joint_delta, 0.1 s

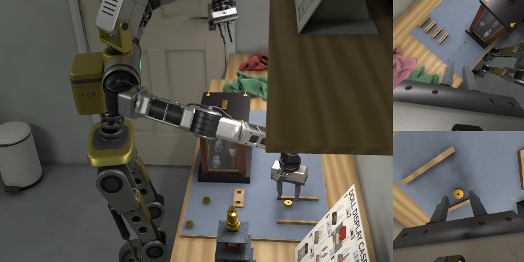R joints 85 34 -119 46 -69 64 -54, 567 -352 58, 0 0 -100, -89 46 0, 46. L joints 129 67 -119 92 128 -78 128, 464 301 356, 15 -47 -87, -95 -30 0, 20. Torso joints 465. Base. Camera 217 -1663 1186, 4 84 -54, 99 -8 -6

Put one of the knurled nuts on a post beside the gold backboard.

R496498500496500497499500
